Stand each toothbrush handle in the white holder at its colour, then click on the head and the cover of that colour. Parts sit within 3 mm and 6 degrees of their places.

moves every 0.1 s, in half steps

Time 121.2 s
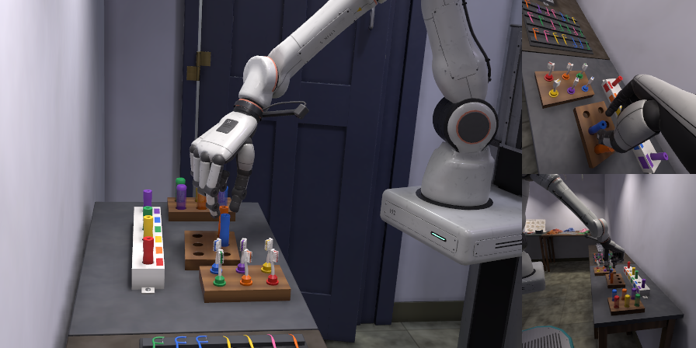C516 R489624596500600500435500424018t522539677i522595678m509561605r486558594l470556585e587493629

R502532501t500505500i500495500
R502526501t500505500i500495500
R502518501t500504500i500494500
Rt500504500i500494500
Rt499505500i500494500
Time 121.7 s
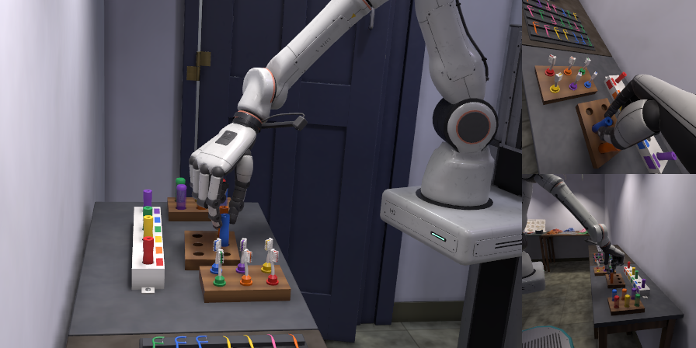C516 R489629597500600500435500424007t522546677i522587678m509562605r486558594l470556585e583495629

Ri500494500
Rt500501499i500498499
Rt501506498i501493498m500500499r500500499l500500498
Rt502512496i502489496m500500495r500500496l500500496
Rt502516495i502486495l501500496
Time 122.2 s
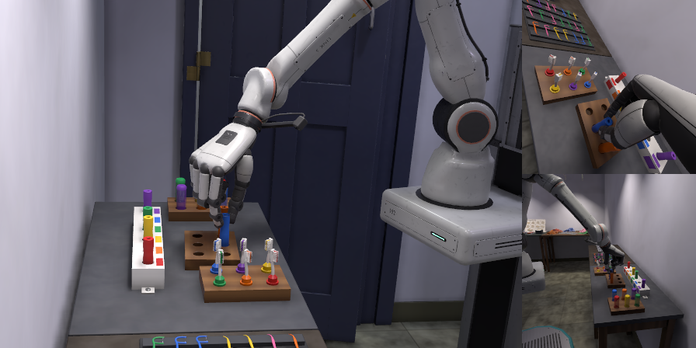C516 R489629597500600500435500424004t521548676i522584678m509562602r486557591l470556582e583495629

R503496500m500500495r500500496l501501496
R503478500i502486496m500500496r500500496l501501496
R499454502m500500496r500500496
R488426506m500500496r500501496l500501497
R476416512m500500496r500501496l500501497
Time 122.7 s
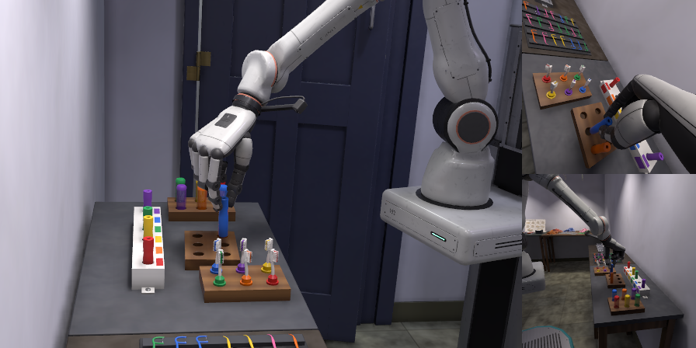C516 R487617597499600500435500424003t521548676i522584678m509562596r486558585l470557577e588493629

R450438525m500500496r500501496l500501497
R424470536m500500496r499501496l500501497
R408498542m500500496l500501497
R405510542
R408514542m500501497r500502498l500501499
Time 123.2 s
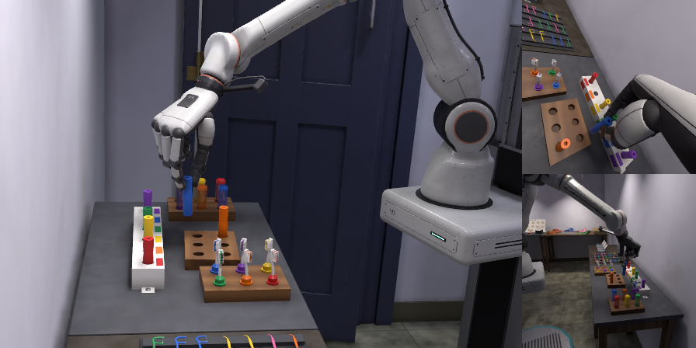C516 R466613607501600500435501424003t521548676i522584678m509563590r486559580l469559573e576498632

R411514541
R417516539500502503500
R429516533
R449514522
R471512513
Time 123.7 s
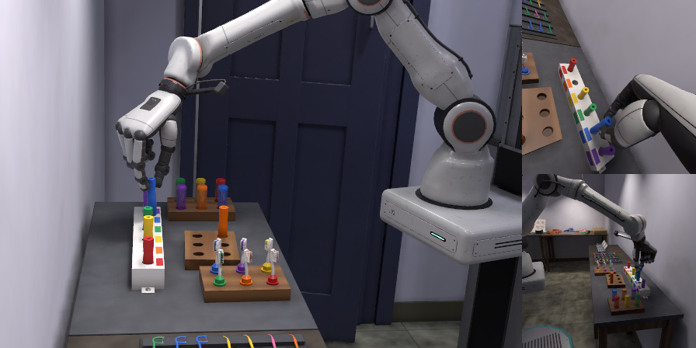C516 R447618615501600500435501424004t521548676i522584678m509564589r486560579l469560572e559510635

R488506506
hold
hold
hold
R503502500496500505500
